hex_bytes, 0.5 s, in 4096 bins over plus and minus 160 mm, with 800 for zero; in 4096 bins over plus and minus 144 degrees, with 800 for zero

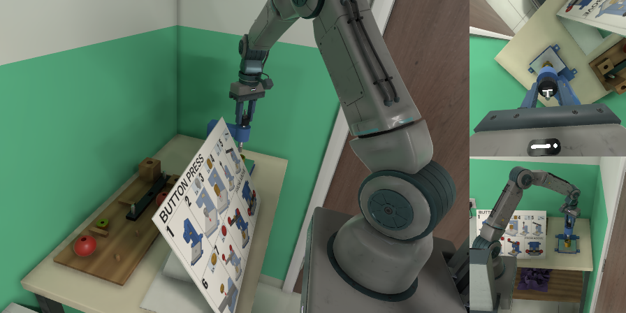R 72 387 868, 0 100 0, -78 0 -62, 37. Base. Camera 594, 6 52 85, 99 -11 0

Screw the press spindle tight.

8037FE80E7FF7FF7F5886802801801
